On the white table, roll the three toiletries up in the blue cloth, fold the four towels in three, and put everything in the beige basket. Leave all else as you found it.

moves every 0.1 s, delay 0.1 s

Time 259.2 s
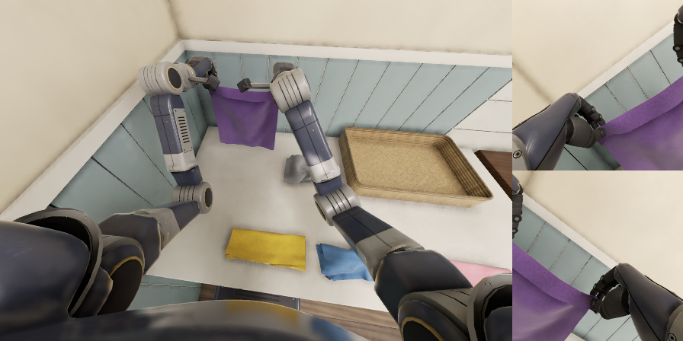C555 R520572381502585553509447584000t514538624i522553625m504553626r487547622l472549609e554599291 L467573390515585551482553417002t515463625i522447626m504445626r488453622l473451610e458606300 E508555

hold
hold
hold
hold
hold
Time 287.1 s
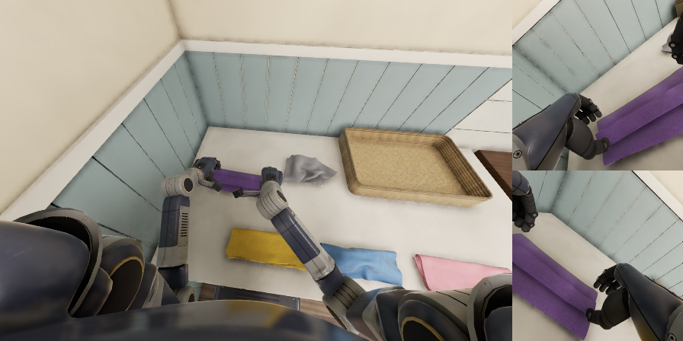C555 R513645336500597525511475596040t515519624i521574625m504574625r488575622l472577609e558627240 L460645348509597523480525405041t515481624i521425626m504426625r488425622l472423609e451627239 E508555

R501497502493500501500 L501497502493501502500
R501498501496500501500 L501498501496500501500
L501498500499500500500
hold
hold
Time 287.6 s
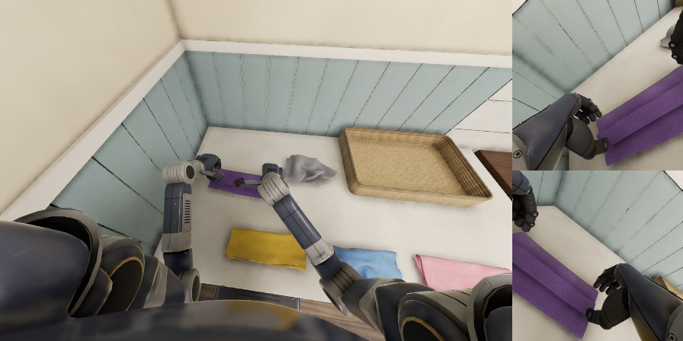C555 R513644337498599514511486598040t515519624i521574625m504574625r488575622l472577609e557626247 L460644348506599513480514403041t515481624i521425626m504426625r488425622l472423609e452628247 E508555

R500499499500500500500 L500499499500500500500
R500500501497500500500 L501500501497500501500
R500500503494500501500 L502500503494501501500
R500501504491500502500 L502501503491501501500
R500502504489501502500 L502502503489501502500
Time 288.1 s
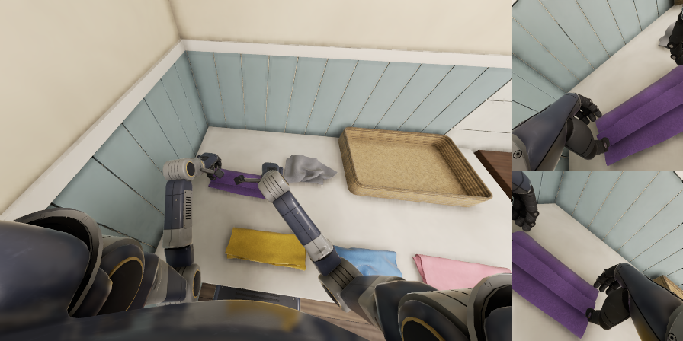C555 R513644338497599510511490599040t515519624i521574625m504574625r488575622l472577609e557626250 L460644349506600508479509403041t515481624i521425626m504426625r488425622l472423609e453628251 E508555

R500502503488501501500 L502503502488501502500
R500503502488500502500 L501503501488500502500
R500505501489500502500 L501505501489500502500
R500507500489501502500 L501507500490501502500
R500510498491501501500 L501510498491501502500
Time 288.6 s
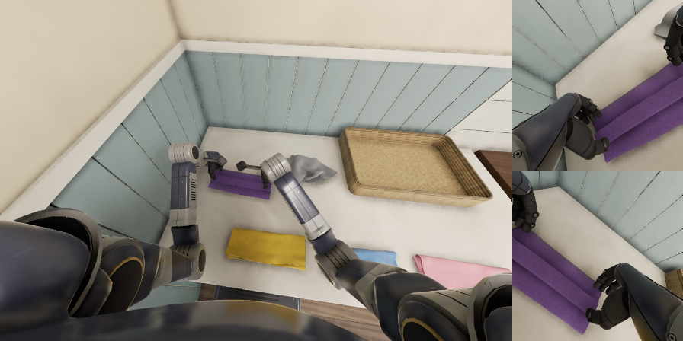C555 R512646339494599488512513598040t515519624i521574625m504574625r488575622l472577609e556622261 L461646350502599486478487403041t515481624i521425626m504426625r488425622l472423609e454626263 E508555

R500512496493500501500 L500512496493500502500
R499508490 L499507490
R499501484499500500500e504503493 L498501483499500500500
R498499480 L498499480
R498498480 L498498481
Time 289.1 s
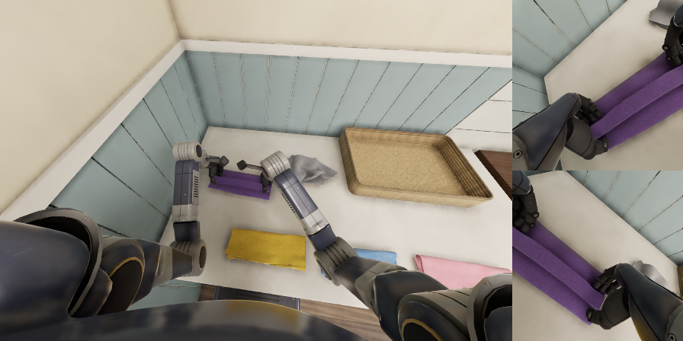C555 R512650334492597477512524596040t515519624i521574625m504574625r488575622l472577609e556622261 L460650345500597475478476406041t515481624i521425626m504426625r488425622l472423609e454626264 E508555

R497497482 L498496482
R497495483 L497495483
R498495482 L497496482501500500500
R498496481501500500500 L497496481
R497497480502500500500 L498497481501500500500
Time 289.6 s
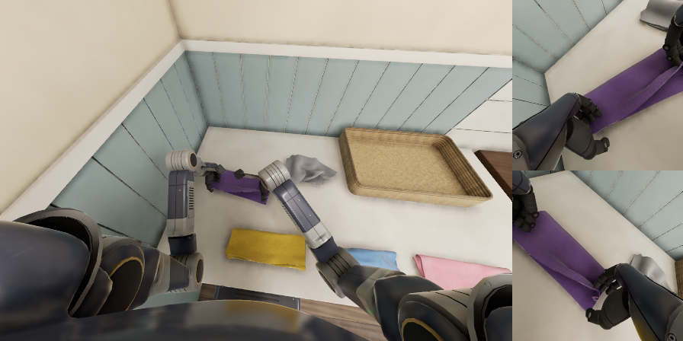C555 R510648324492597477512524596040t515519624i521574625m504574625r488575622l472577609e556625253 L458649334500597476478477405041t515481624i521425626m504426625r488425622l472423609e453628253 E508555

R497497481502500500500 L498497481502500500500
R498496485503500499500 L498496485503500499500
R499495489505500499500 L498495489504500499500
R499491492506500499500 L499491492506500499500
R499486494506500499500 L500486493507500498500
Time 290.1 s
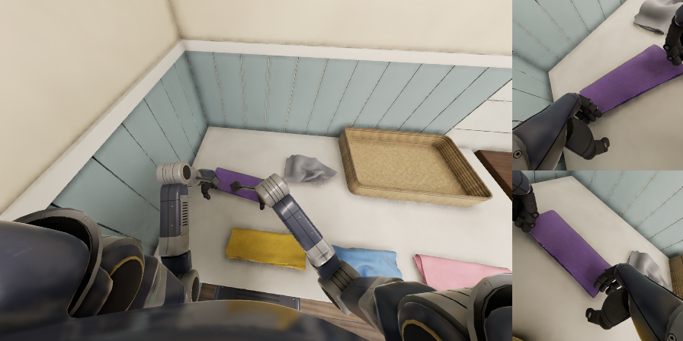C555 R509646316493598484513517598040t515519624i521574625m504574625r488575622l472577609e557627246 L457646327501598482478483404041t515481624i521425626m504426625r488425622l472423609e452628243 E508555

R500484495506499500500 L499483495506500498500
R500484496506499500500 L500483496505500499500
R500486497505500499500 L500486497504500499500
R500489498503500499500 L500490498503500499500
R501494499502500500500 L500494499502500500500
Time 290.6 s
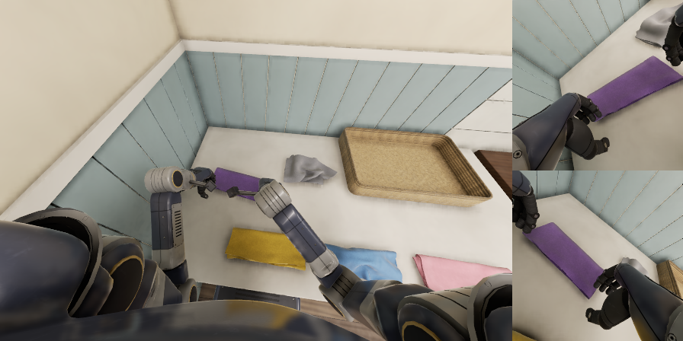C555 R508638315495600495512506599040t515519624i521574625m504574625r488575622l472577609e557627246 L457638326504600493478494403041t515481624i521425626m504426625r488425622l472423609e452628241 E508555

hold
hold
hold
B500496500
B502486500
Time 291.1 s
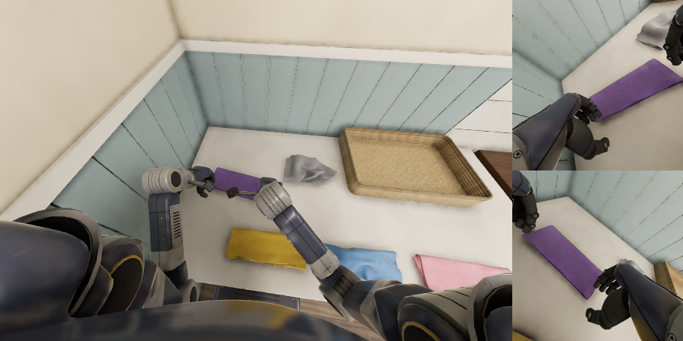C555 R509637315495600496512505599040t515519624i521574625m504574625r488575622l472577609e557627245 L457638326504600494478495403041t515481624i521425626m504426625r488425622l472423609e452627240 E508555

B504471500
B506458500
B507449500
B507444500
B507445501
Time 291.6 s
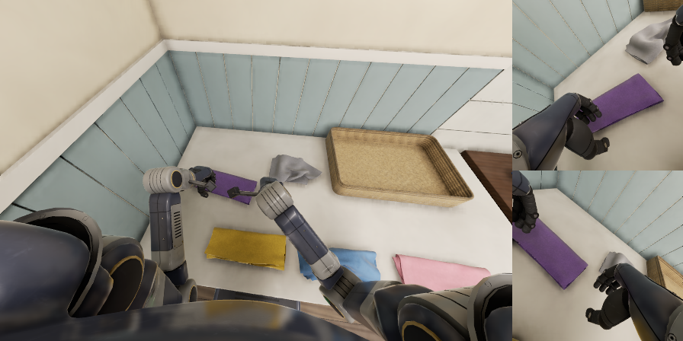C555 R509637315494600496512505599040t515519624i521574625m504574625r488575622l472577609e556627245 L457637326503600494477495403041t515481624i521425626m504426625r488425622l472423609e451628240 E508555

B506452501
B505463500
R496499499 B503476500
B502490500
hold
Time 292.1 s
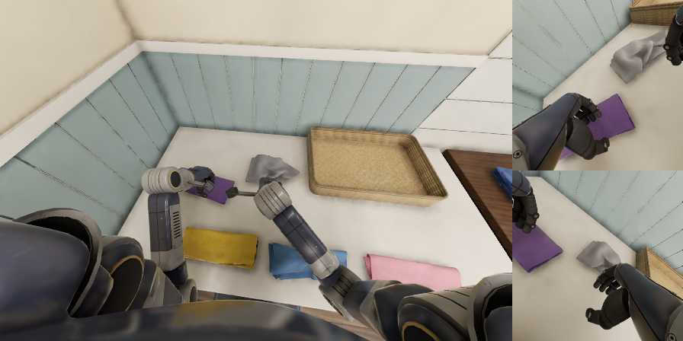C555 R507637315494600496512505599040t515519624i521574625m504574625r488575622l472577609e554627245 L456637326503600494478495403041t515481624i521425626m504426625r488425622l472423609e449628240 E508555

hold
hold
hold
hold
R510496505501502500500t500503500i500499500r500496500l500496500 L507495506499500501500t500502500i500498499m500497500r500498500l500497500
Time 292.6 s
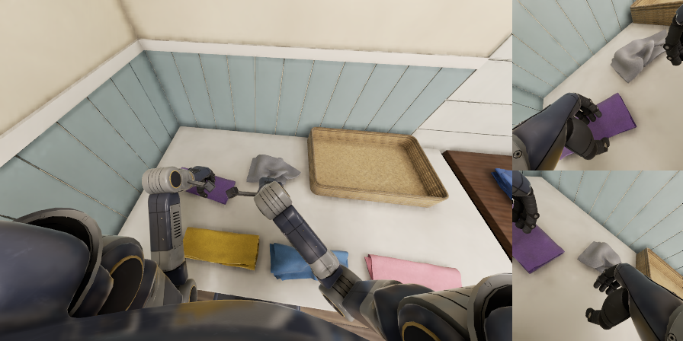C555 R508637315494600496512505599040t515519624i521574625m504574625r488575622l472577609e557627245 L457637326504600494478495403041t515481624i521425626m504426625r488425622l472423609e452628240 E508555

R518492512501504500500t501507499i500497500m500499500 L511491514
R525490518501506500500t500504500i500497500m500497500 L516487522498499501500i500498500
R529490521502507500500t500503500m500499500 L520486526497499501500
R530491523502508499500t500507499i500496499m500498500 L522486528497499501500
R529493523502508499500t500501500i500499500m499500500 L523488528497499501500
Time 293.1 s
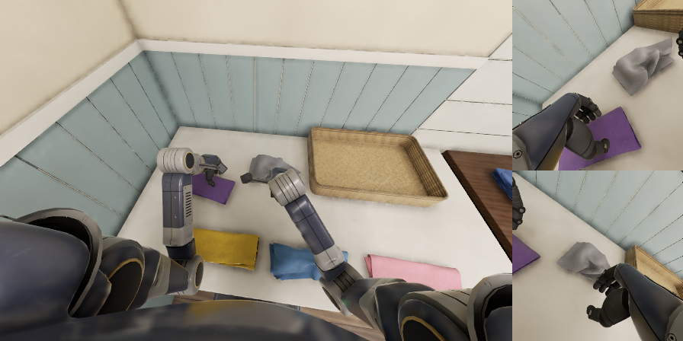C555 R521633324494600499522503598032t515524624i521571625m504573625r488571621l472573609e557626247 L465632336502599490479490403045t515483624i521423625m504423625r488423622l472421609e453627255 E508555

R526495523502508500500t500498500m500498500 L522491528497499501500
R524497523502508500500 L522495528497499501500
R522499524501509499500 L522497529496499501500
R520502524501509499500 L522498530495499501500
R519504524501509500500t500499500 L522499531494498501500
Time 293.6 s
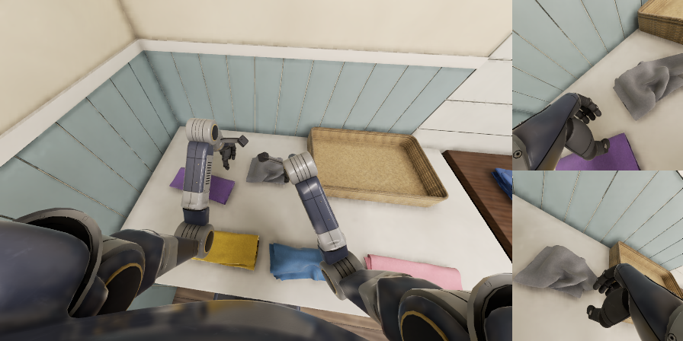C555 R534632337495600502538500593031t515524624i521570625m504571625r488571621l472573609e558625254 L477629353500598482481482403045t515483624i521423625m504423625r488423622l472420609e458622276 E508555

R518505524501510500500 L522500530494498501500
R515506522501509499500 L520500528495499501500
R512507519501508499500 L518499525496499501500
R508506515501506500500 L514499519497499501500
R505504510501504500500 L510499513498499500500
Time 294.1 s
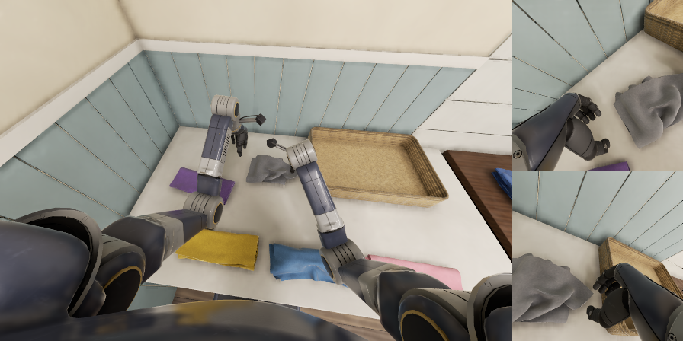C555 R543636351496600503553499585032t515523624i521570625m504571625r488571621l472573609e559621262 L489629369498595470485470406045t515483624i521423625m504423625r488423622l472420609e466609295 E508555

R502502504 L505499506
L501499501
R500499499
hold
hold
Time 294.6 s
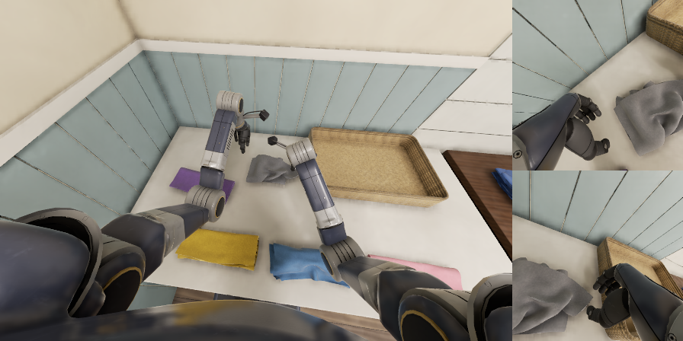C555 R544636352496600504554499584032t515523624i521570625m504571625r488571621l472573609e559621263 L491629371498595469485469406045t515483624i521423625m504423625r488423622l472420609e466608297 E508555

hold
hold
R499500499 L499499499
hold
R499499499
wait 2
R500503500500501500500 L502506499t500495500i500505500m500504500r500506500l500506500
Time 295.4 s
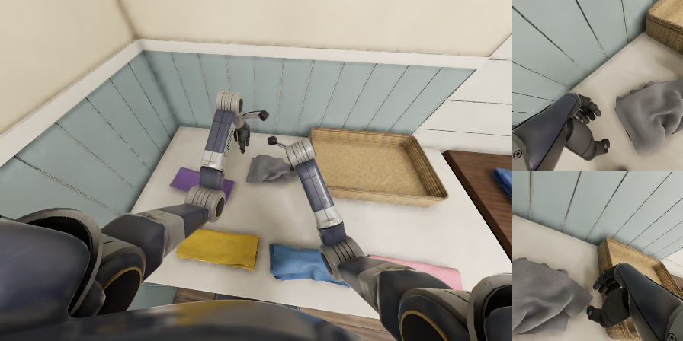C555 R544636352496600504554499584032t515523624i521570625m504571625r488571621l472573609e559621263 L490629371498595469485469406045t515483624i521423625m504423625r488423622l472420609e466608296 E508555

R500507501500501499500 L505513499501500500500
R499510502500501499500 L507518499502500499500i500505500m500504500l500505500
R498512502500502499500 L508521499502500499500t500500501i500501500m500500501
R499513502500502499500 L508523499502500499500t500496500i500503500m500501500
R499513502500502498500 L509522500502500499500t500498500i500501500m500503500
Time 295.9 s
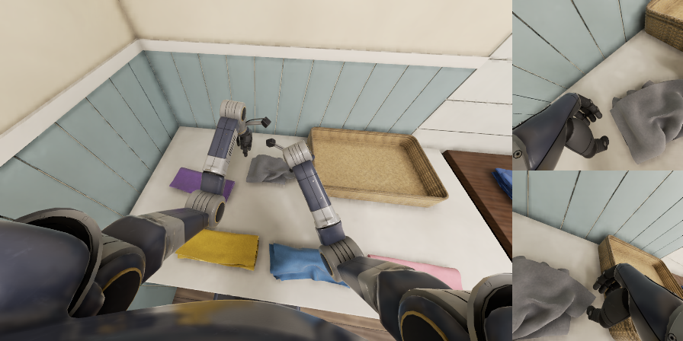C555 R543642353498600504557498582032t515523624i521570625m504571625r488571621l472573609e558621262 L494638371499596471485472405037t515479624i521428625m504426626r488429622l472427609e466611292 E508555

R499512502499502498500 L508521500502500499500t500496499i500503499m500502499
R499510502 L507519499502500499500t500501500i499500500m500502500
R499507501500501500500 L505514499502500499500t500501500i500499500
R500505500 L504509499
R500503499500501499500 L502505499501500500500
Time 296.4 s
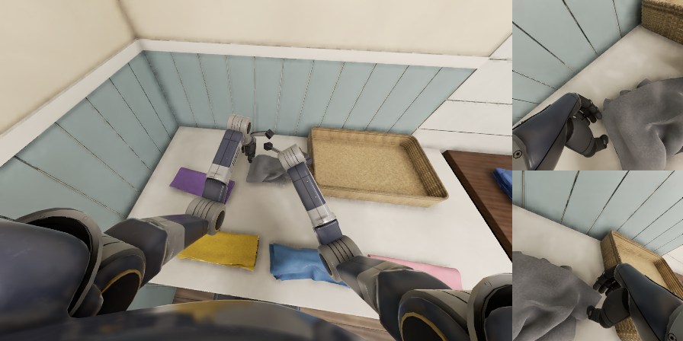C555 R543647355500600503559498581032t515523624i521570625m504571625r488571621l472573609e557621263 L498648371501597474484475405032t515476624i521430625m504429625r488429622l472427609e466614289 E508555

hold
hold
hold
R500504500 L500502499499497499500
R500508499 L500506499498494499500
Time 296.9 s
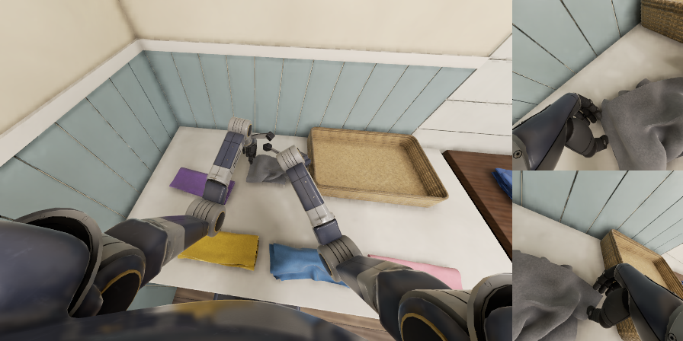C555 R543648355501600502559498580032t515523624i521570625m504571625r488571621l472573609e557621263 L498649371501597475484475404032t515477624i521429625m504430625r488429622l472427609e466614289 E508555

R500510499 L500507500497493499500
R500511499 L500507500497493499500
R500511499500499501500 L500506499497493499500
R500509499 L501506499498494499500
R501506499 L501503499499496499500
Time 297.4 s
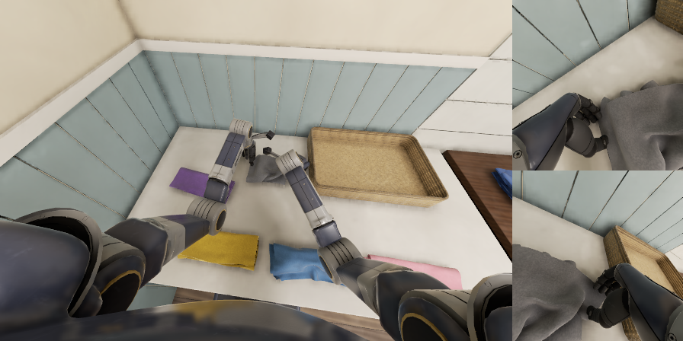C555 R543654355500600502559498581032t515523624i521570625m504571625r488571621l472573609e557622261 L498653371506595470496470405032t515477624i521429625m504430625r488429622l472427609e467613289 E508555

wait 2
L500500499
hold
R500500498500500499500
R499501498
R499502498t500500501
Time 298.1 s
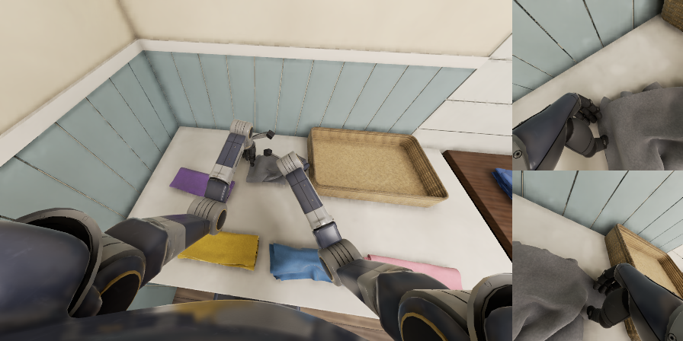C555 R543656355500600502559498581032t515523624i521570625m504571625r488571621l472573609e557622261 L498654371508595469499469405032t515477624i521430625m504430625r488429622l472427609e467613290 E508555

R500502499 Li500500501
R500502499
R500503499
hold
Rt500499500
Li500500499
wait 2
Rt500505500i500495500m500496500r500495500l500495500
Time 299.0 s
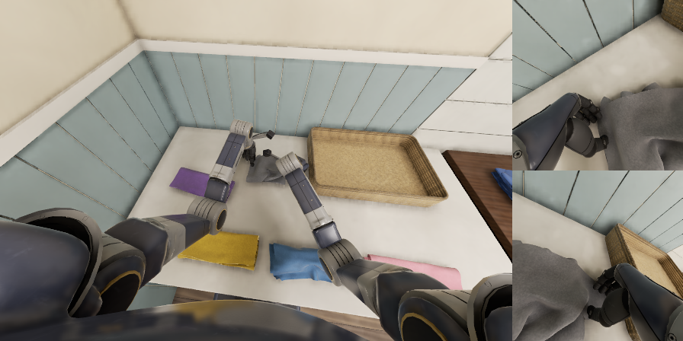C555 R543656355500600502559498581032t515524625i521570625m504571625r488571621l472573609e557622261 L499654371508595469499469405032t515477624i521430625m504430625r488429622l472427609e467613290 E508555

R500504499500501499500
R500505499t500505500i500495500m500496500r500495500l500495500
Rt501506500i500495500m500496500r500495500l500495500
R501504499t501501500i500495500m500496500r500495500l500495500
Ri500494500m500495500r500495500l501495500
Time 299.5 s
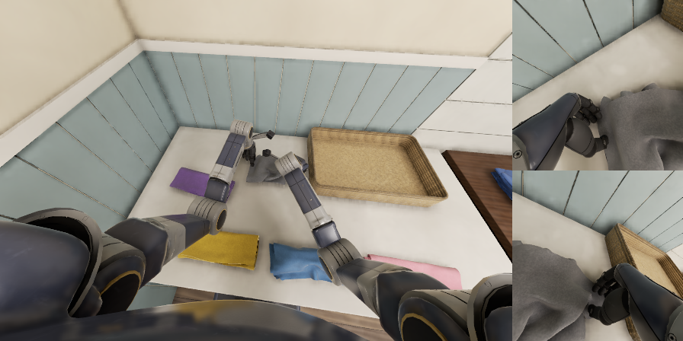C555 R543656355501600502559498580022t514527625i521563626m504564625r488563622l472565609e557622261 L499654372508595469499469405032t515477624i521430625m504430625r488429622l472427609e468613290 E508555

Ri500494500m500495500r500495500l501495500
Ri500494500m500495500r500495500l500495500 Li499500501
R501504498i500494500m500495500r500495500l500495500
Ri500493500m500495500r500495500l500495500
Ri500493499m500495500r500495500l500495500
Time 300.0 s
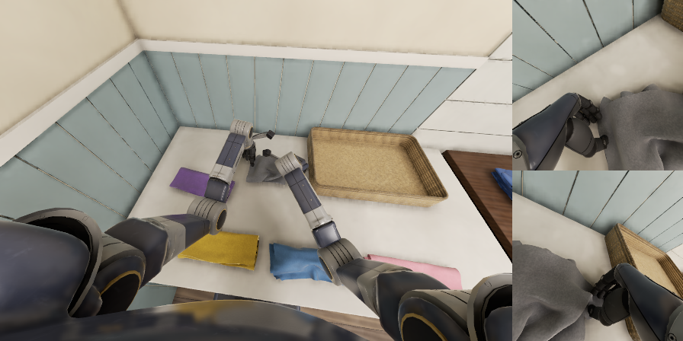C555 R543656355501600502559498580015t514526625i521555626m504558625r488556622l472558609e557622261 L499654372508595469499469405032t515477624i520430626m504430625r488429622l472427609e468613290 E508555

Ri500492498m500495500r500495500l500495500 Li500499500
Rm500495500r500495500l500495500
Rm500494500r500495500l500495500 Li501499500
Rm500494500
Rt501506499m500499499
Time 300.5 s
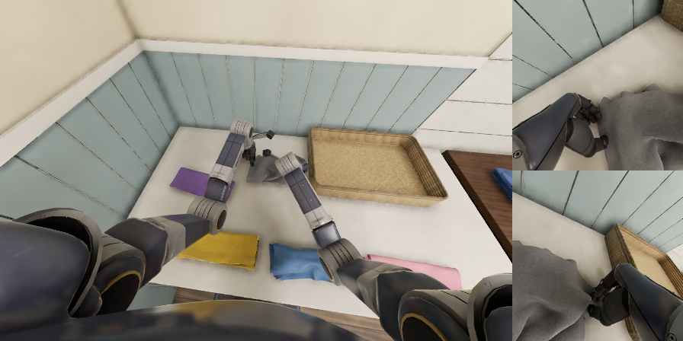C555 R543656355501600502559498580007t514526625i521547625m504550626r488548622l472550609e557622261 L499654372508595469499469405032t515477624i521430626m504430625r488429622l472427609e468613290 E508555

Rt501511498i500497499m500499499
Rt502515497i499495498m500498498
R501504499t502514497 Li500498499
hold
hold
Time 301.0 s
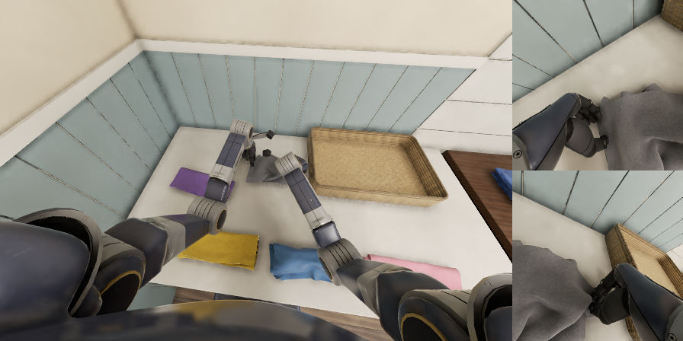C555 R543656355501600502559498580003t514531624i520547624m504549625r488547622l472549609e557622261 L499654372508595469499469405032t515477624i521429625m504430625r488429622l472427609e468613290 E508555

hold
R502499499500499500500t502514496i500493497 Li500499501
R502494499500497500500t502516496i500492497m500496498
R502490499501496500500
R501488498501496501500
R500492498t501515495m501496498
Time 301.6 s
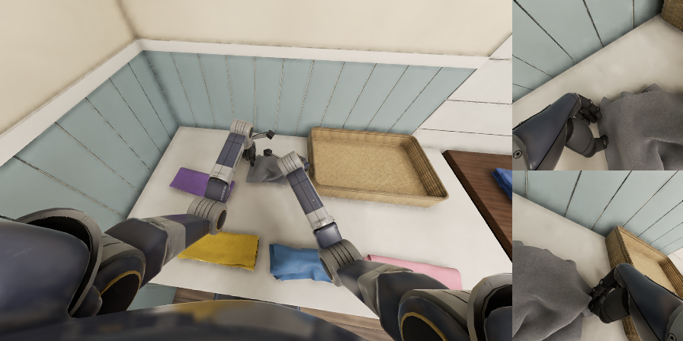C555 R543653355500600503556497583001t515533624i523547625m504549625r488547622l472549609e558622260 L498654371508595469499469405032t515477624i521430625m504430625r488429622l472427609e467613290 E508555

hold
hold
hold
hold
R499496500 L500501499
R497492501500499500500 L500503500500501500500
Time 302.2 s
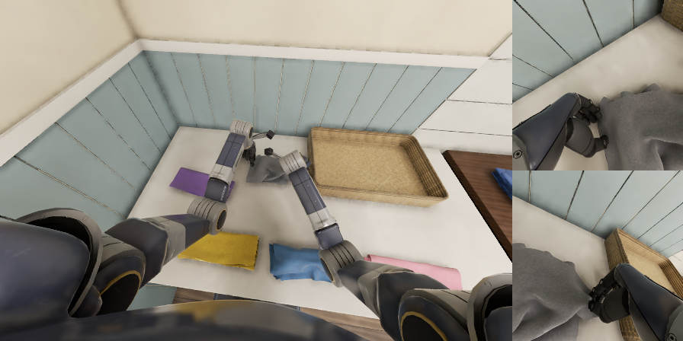C555 R543652355500600503555498584000t516533624i523548625m505549625r488547622l472549609e558622260 L498654371508595469499469405032t515477624i521429625m504430625r488429622l472427609e467613290 E508555

R496490502499497500500 L499503501
R496490504500496501500 L497502502500501500500i500499501
R496490507500495501500 L495502507i500498501
R497491510500495501500 L492502511500501500500i500497501
R497493511500495501500 L491501513501501500500i500495501
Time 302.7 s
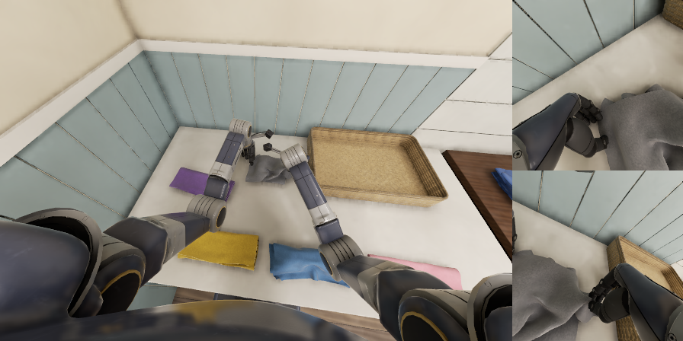C555 R541646359498600502548499588000t516533624i523548625m505549625r488547622l472549609e558621265 L497655375508595470497470405030t515477624i521434625m504430625r488429622l472427609e467611292 E508555

R497494512501495501500 L491501513i500494501
R497494512501495500500 L492501512501501500500i500493501
R497495511500495500500 L492501511i500492501
R497496512500495500500 L493502511501501500500
R497497512501495500500 L493502511502501500500i500492501
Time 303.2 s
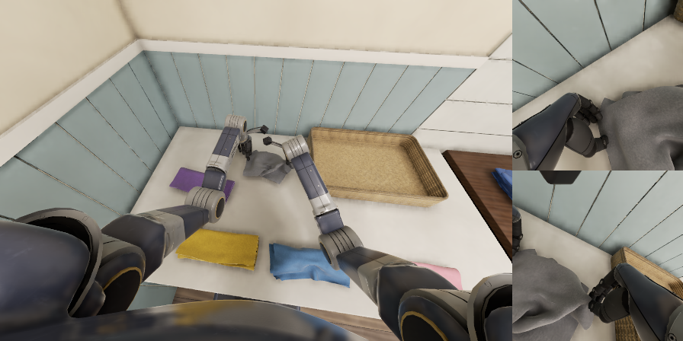C555 R540644365498600502540499592000t516533624i523548625m505549625r488547622l472549609e558618269 L493655382508595471495471404031t515477624i521432625m504430625r488429622l472427609e466608296 E508555

R497497511501496500500 L494502510502501501500
R498498510500497500500 L495502509501501501500
R498498508500497500500 L496502507i499492501
R499499506500497500500 L497502504500501500500
R499499503 L498502501
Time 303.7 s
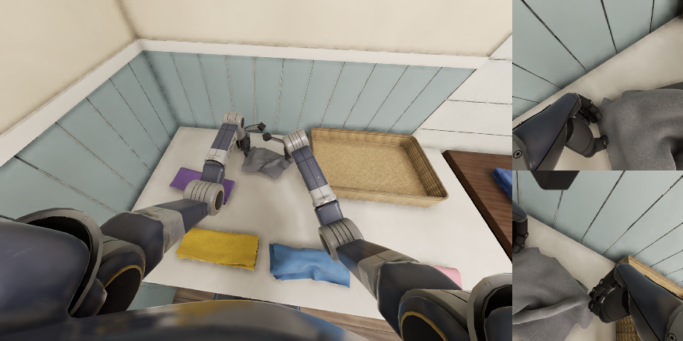C555 R539643370498600503534498594000t516533624i523548625m505548625r488547622l472549609e558615273 L491655387507596473493474404032t515477624i521431625m504430625r488429622l472427609e466605300 E508555

L498502499
hold
Li500493501
Li501493501
R500498499 L498500498500500500500
R499494498501500500500 L497493497503501501500
R499488497503499500500 L495485495505501501500
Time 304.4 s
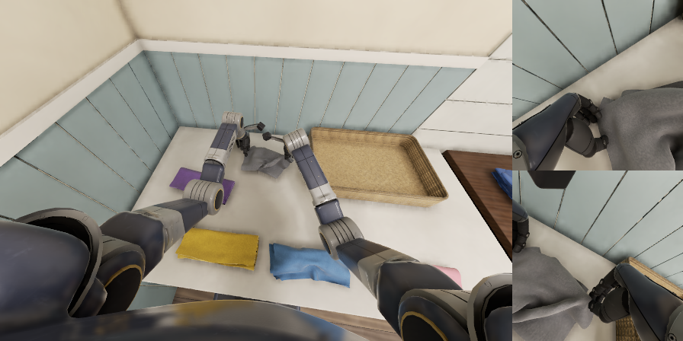C555 R538643371498600503533498595000t516533624i523548625m505548625r488547622l472549609e558615274 L491654387507596474492474404033t515477624i521428625m504430625r488429622l472427609e465605300 E508555

R498481496504498499500 L492480493507502501500i500498500
R497476495504498499500 L488479491508503501500i500505499
R495473495504498499500 L485482489506504500500i500506499
R493472495504497499500 L483485489505504500500
R491470495505497498500 L481488489505503500500i500503500
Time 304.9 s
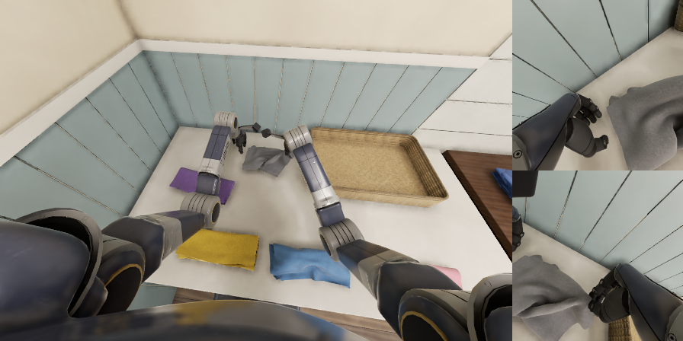C555 R537631369499599510529491595000t516533624i523548625m505548625r488547622l472549609e558615274 L484644384505599487487487402033t515477624i521428625m504430625r488429622l472427609e461613291 E508555

R491469495505497498500 L480490488505503500500
R491469494504497499500 L480490487505503500500
R491470493504498499500 L481491486505503500500
R492470493505498499500 L482492486505503499500
R494471492505497499500 L484492486504504499500
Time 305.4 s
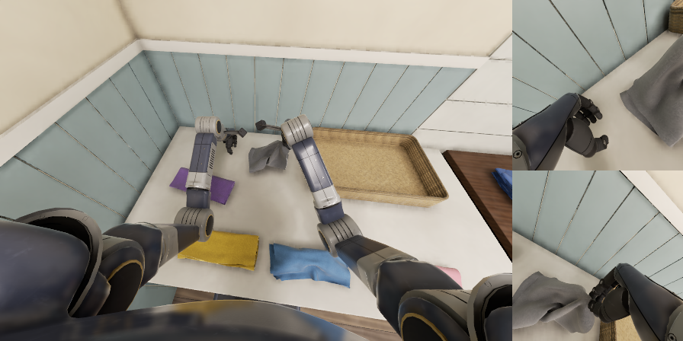C555 R532614367501598519524481595000t516533624i523548625m505549625r488547622l472549609e557613276 L474639377505600497481498402032t515477624i521430625m504430625r488429622l472427609e457619282 E508555

R495472490505497499500 L485492485504504500500
R494472489505497499500e502495506 L487492485503503500500
R494472487505497499500 L488492485503503500500
R496473486505498499500 L489493485503503500500
R496475486504498499500 L490495485502503500500
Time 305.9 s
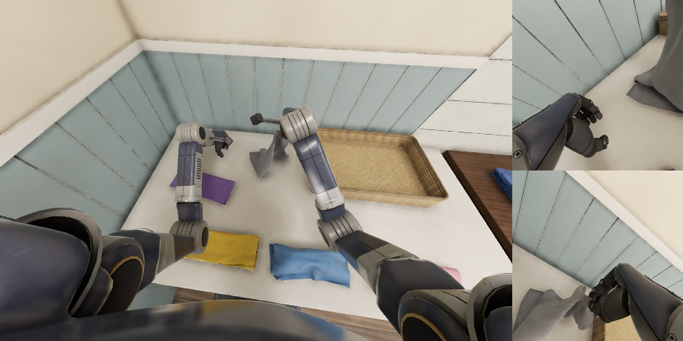C555 R529600362502596528519472594000t516533624i523548625m505549625r488547622l472549609e558612278 L466635371505600503475505403032t515477624i521430625m504430625r488429622l472427609e454622276 E508555

R496478487503498500500 L491495486502502500500
R497484490503498500500 L494496489502502500500
R499489492 L496498493
R500494495501500500500 L499498496501501500500
L500499498
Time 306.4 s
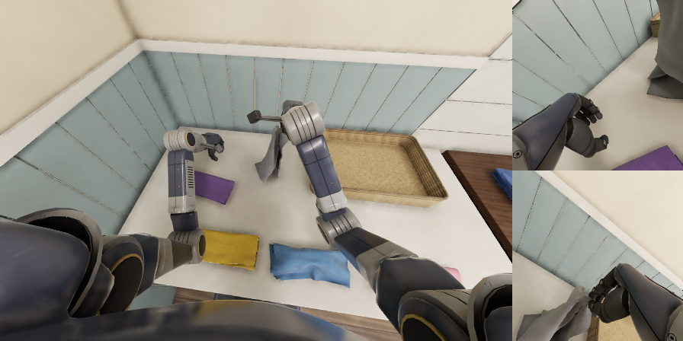C555 R527589357502594534515466593000t516533624i523548625m505549625r488547622l472549609e557610280 L462633365505600507471508405032t515477624i521430625m504430625r488429622l472427609e453624271 E508555

hold
hold
hold
hold
hold
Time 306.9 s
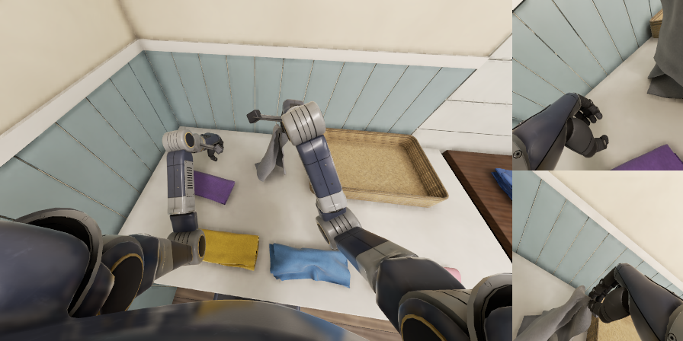C555 R527589357502594534516466593000t516533624i523548625m505549625r488547622l472549609e557610280 L462633365506600507471509405032t515477624i521430625m504430625r488429622l472427609e453624271 E508555

hold
hold
hold
hold
hold
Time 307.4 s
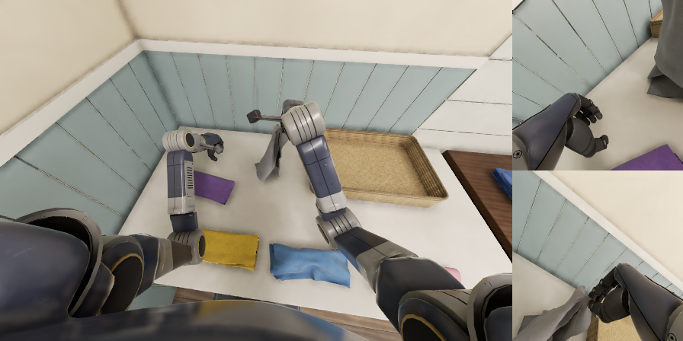C555 R527589357502594534516466593000t516533624i523548625m505549625r488547622l472549609e557610280 L462633365506600507471509405032t515477624i521430625m504430625r488429622l472427609e453624271 E508555

hold
hold
hold
hold
hold
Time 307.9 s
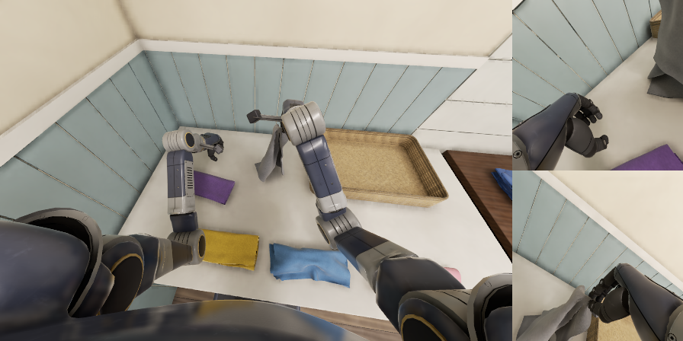C555 R527589357502594534516466593000t516533624i523548625m505549625r488547622l472549609e557610280 L462633365506600507471509405032t515477624i521430625m504430625r488429622l472427609e453624271 E508555

hold
hold
hold
hold
hold
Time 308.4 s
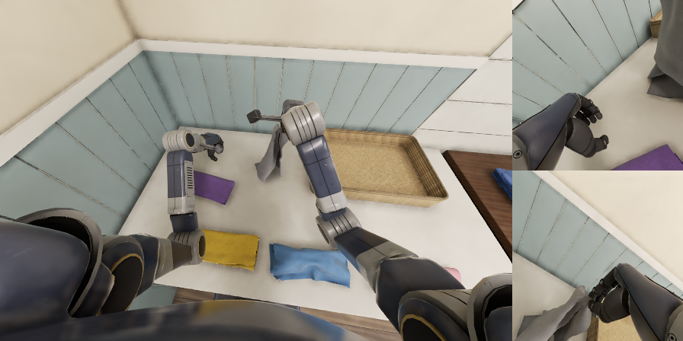C555 R527589357502594534516466593000t516533624i523548625m505549625r488547622l472549609e557610280 L462633365506600507471509405032t515477624i521430625m504430625r488429622l472427609e453624271 E508555

hold
hold
hold
hold
hold
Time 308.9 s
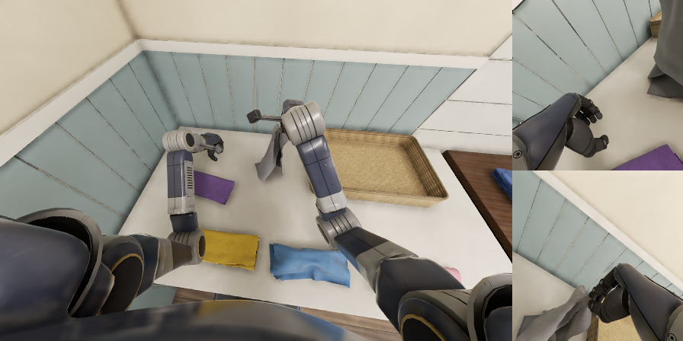C555 R527589357502594534516466593000t516533624i523548625m505549625r488547622l472549609e557610280 L462633365506600507471509405032t515477624i521430625m504430625r488429622l472427609e453624271 E508555

hold
hold
hold
hold
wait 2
R501490499501498499500 L502496498499499497500t500505500i500495500m500495500r500495500l500496500
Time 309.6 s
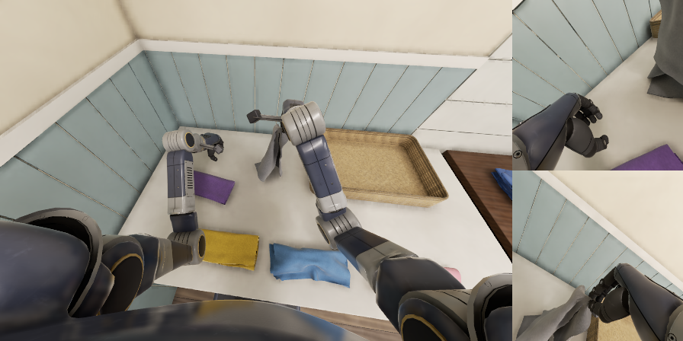C555 R527589357502594534516466593000t516533624i523548625m505549625r488547622l472549609e557610280 L462633365506600507471509405032t515477624i521430625m504430625r488429622l472427609e453624271 E508555

R501480499502497499500 L503492496497499494500t500512500i500488500m500489500r500489500l501491500
R501473499503496500500 L504488494497499492500
R500470498503494500500 L505486494496498490500m500494500l500494500
R501469498504494500500 L505486494496498489500l499497500
R501471498504494500500 L505487494496498490500
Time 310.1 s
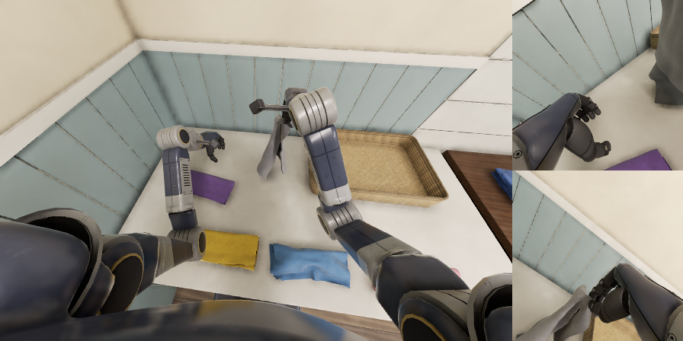C555 R527578357500593538509462592000t516533624i523548625m505549625r488547622l472549609e557606285 L464629363517598503474507404054t515488624i521419625m504419625r488419622l473418609e453623273 E508555

R501474498503493499500 L505487494496498490500
R501476498503492500500 L505486495496498489500
R502477496503489500500 L505487495496499488500
R503477493502487500500 L505487495496499488500
R504478491502487501500 L505487495496499489500
